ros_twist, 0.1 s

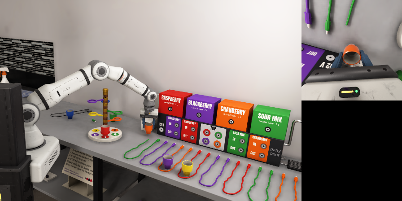R 466 -593 925, 18 -2 -98, 12 99 0, 52. Base. Camera -1110 -522 1518, 97 -5 -26, -4 -100 5

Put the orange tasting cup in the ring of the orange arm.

twist: {linear: {x: 0.068, y: 0.197, z: 0.131}, angular: {x: 0.00, y: 0.00, z: 0.40}}
gripper: {position: 0.042}
cmd_vel: {linear: {x: 0.000, y: 0.000}, angular: {z: 0.00}}
